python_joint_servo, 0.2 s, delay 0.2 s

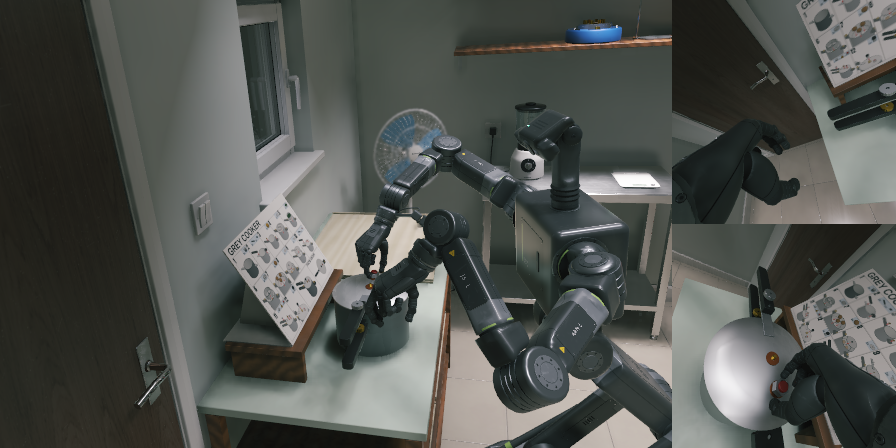R joints 125 55 -121 115 91 -44 21, 471 -174 186, 0 -1 -100, 77 64 0, 20, tips 15 22 125, 15 71 125, 6 43 74, -10 40 66, -22 39 59. L joints 78 49 -35 116 64 -113 47, 460 260 304, -1 0 -100, -100 -2 0, 44, tips 15 -17 124, 24 -76 125, 6 -77 126, -10 -41 66, -21 -39 60. Torso joints 259. Base. Camera 546 1216 911, 2 -93 -38, -100 1 -7
right.servo_j([2.190, 0.957, -2.107, 2.009, 1.596, -0.767, 0.367])
right.gripper.move(0.020)
right.move_thumb(0.015, 0.022, 0.125)
right.move_index(0.015, 0.071, 0.125)
right.move_middle(0.006, 0.043, 0.074)
right.move_ring(-0.010, 0.040, 0.066)
right.move_little(-0.022, 0.039, 0.059)
left.servo_j([1.359, 0.859, -0.603, 2.032, 1.115, -1.964, 0.816])
left.gripper.move(0.044)
left.move_thumb(0.015, -0.017, 0.124)
left.move_index(0.024, -0.076, 0.125)
left.move_middle(0.006, -0.077, 0.126)
left.move_ring(-0.010, -0.041, 0.066)
left.move_little(-0.021, -0.039, 0.060)
torso.move(0.259)
base.move(0.000, 0.000, 0.000)

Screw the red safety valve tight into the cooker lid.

right.servo_j([1.821, 0.943, -1.676, 1.723, 2.076, -1.077, -0.693])
right.move_index(0.015, 0.070, 0.125)
right.move_middle(0.006, 0.044, 0.074)
right.move_little(-0.022, 0.040, 0.059)
left.servo_j([1.362, 0.861, -0.607, 2.032, 1.117, -1.961, 0.817])
left.move_thumb(0.015, -0.018, 0.124)
left.move_middle(0.006, -0.076, 0.126)
left.move_little(-0.022, -0.039, 0.060)
